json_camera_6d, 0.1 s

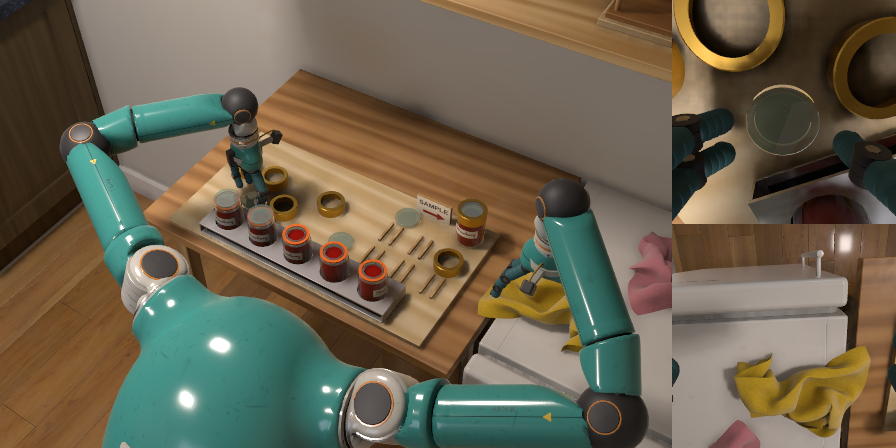R 329 130 1430, 4 68 74, -83 -39 40, 126, tips 0 -75 146, 12 74 147, -12 74 147. L -178 -71 1897, 4 67 74, 51 62 -59, 60, tips 0 39 145, 12 -38 146, -12 -38 146. Base. Camera 1383, -4 -68 -73
{"right": {"position": [0.329, 0.130, 1.430], "rotation": [-0.557, 0.625, -0.547, -0.830, -0.389, 0.400], "gripper": 0.126, "thumb": [0.000, -0.075, 0.146], "index": [0.012, 0.074, 0.147], "middle": [-0.012, 0.074, 0.147]}, "left": {"position": [-0.178, -0.071, 1.897], "rotation": [0.858, -0.400, 0.323, 0.513, 0.622, -0.592], "gripper": 0.060, "thumb": [0.000, 0.039, 0.145], "index": [0.012, -0.038, 0.146], "middle": [-0.012, -0.038, 0.146]}, "base": [0.000, 0.000, 0.000]}

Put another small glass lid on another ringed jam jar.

{"right": {"position": [0.329, 0.130, 1.430], "rotation": [-0.557, 0.625, -0.547, -0.830, -0.389, 0.400], "gripper": 0.126, "thumb": [0.000, -0.075, 0.146], "index": [0.012, 0.074, 0.147], "middle": [-0.012, 0.074, 0.147]}, "left": {"position": [-0.177, -0.065, 1.902], "rotation": [0.858, -0.402, 0.321, 0.513, 0.624, -0.590], "gripper": 0.061, "thumb": [0.000, 0.039, 0.145], "index": [0.012, -0.038, 0.146], "middle": [-0.012, -0.039, 0.146]}, "base": [0.000, 0.000, 0.000]}
